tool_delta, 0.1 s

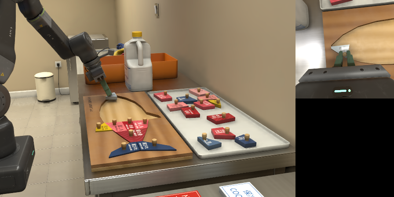R -171 364 1272, 40 91 9, 22 0 -97, 12. Base. Camera 417, -1 30 95, 100 2 0

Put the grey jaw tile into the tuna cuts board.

R497500505500500500488
